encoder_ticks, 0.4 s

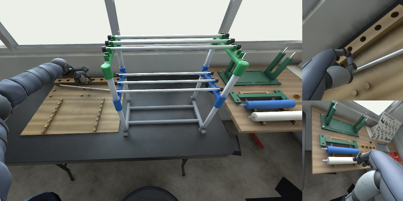R joints 98 97 -67 130 -103 95 -123, 380 -440 343, 0 0 -100, 88 -48 0, 96, tips 15 -12 123, 21 106 124, 4 106 125, -13 107 122, -28 104 102. L joints 75 50 -87 52 81 -46 12, 676 476 69, -10 -1 -99, -99 -13 10, 0, tips 32 -78 95, 28 -109 121, 5 -40 64, -10 -38 59, -22 -37 55. Torso joints 642. Base. Head 6 49. Camera 128 8 611, 66 6 -75, 10 -100 0
3162,3155,1285,3524,875,3134,643,96,15,-12,123,21,106,124,4,106,125,-13,107,122,-28,104,102,2897,2621,1060,2638,2969,1519,2188,0,32,-78,95,28,-109,121,5,-40,64,-10,-38,59,-22,-37,55,642,0,0,2048,2112,2603

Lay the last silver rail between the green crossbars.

3162,3155,1285,3524,875,3134,643,96,15,-12,123,21,106,124,4,106,125,-13,107,122,-28,104,102,2897,2622,1060,2638,2969,1520,2188,70,19,0,126,24,-105,124,6,-91,124,-10,-39,63,-21,-38,57,642,0,0,2048,2113,2602
